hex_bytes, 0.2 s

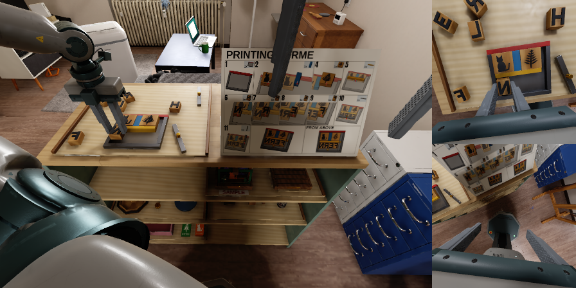R 139 138 196, 0 100 0, 83 0 -56, 128. L -315 422 457, 0 100 0, 100 0 -1, 35. Base. Camera 471, 0 73 68, 100 0 0

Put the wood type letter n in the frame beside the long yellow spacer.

80080080080080080000080380284E800800800C0D800800800
